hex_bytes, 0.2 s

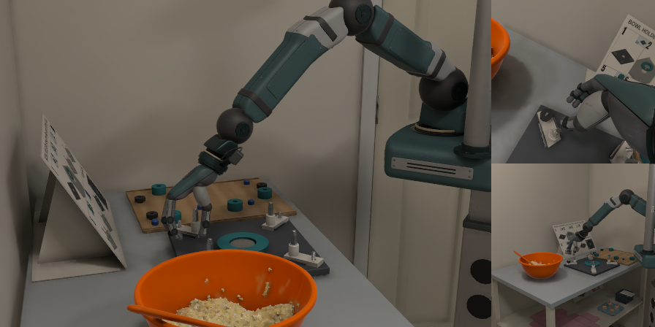R -114 508 1222, 10 96 -26, -99 7 -10, 32, tips 15 23 124, 24 70 125, 6 70 125. Base. Camera 606, 0 28 96, 100 0 0

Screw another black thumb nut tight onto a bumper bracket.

5E68A37637E974A7BAA7C80080080080180D7FE7FE8117FF800800800
